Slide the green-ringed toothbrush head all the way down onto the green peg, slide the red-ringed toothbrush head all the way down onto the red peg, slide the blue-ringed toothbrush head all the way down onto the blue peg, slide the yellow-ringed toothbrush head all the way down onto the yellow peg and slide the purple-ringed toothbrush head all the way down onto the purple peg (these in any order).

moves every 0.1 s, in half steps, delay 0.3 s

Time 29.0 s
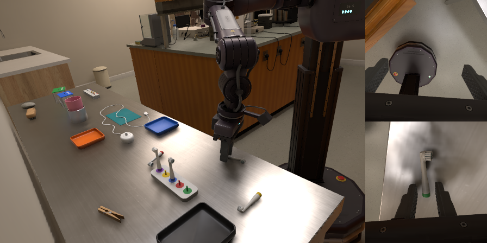C526 R521603391484598509452500413026e531508453 L615534382500600500401500511110e678463424

R499496502517500536500e591512433
R500500500507500516500
R500504506
R500504506500500500474
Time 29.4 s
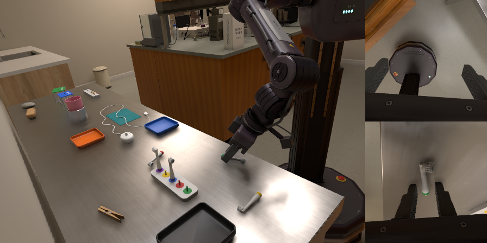C526 R521603391449581529451501413026e551506432 L615534381500600500401500511110e678463424

hold
hold
hold
hold
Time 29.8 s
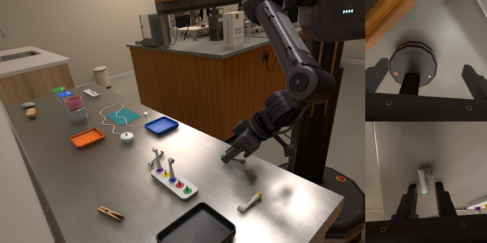C526 R521603391444577531451500413026e556507428 L615534381500600500401500511110e678463424

hold
hold
hold
R502492504
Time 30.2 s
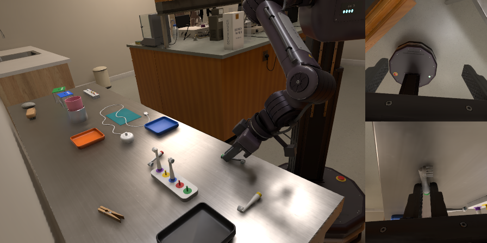C526 R521603391444577531451500413010e556507428 L616534381500600500401500511110e678463424

R500480503497500500500e501484496
R495464496486510507500e497472500
R492454488471520512500
R483460477452534519500
R473470470437544522500
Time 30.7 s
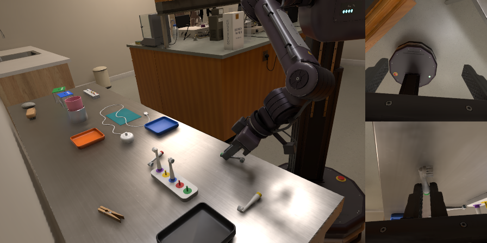C526 R520601390444577530450498413010e555505429 L615534381500600500401500511110e678463424

R472478465429550521500
R471480463425550517500
R471484463423550513500e474494525
R470486464424548509500
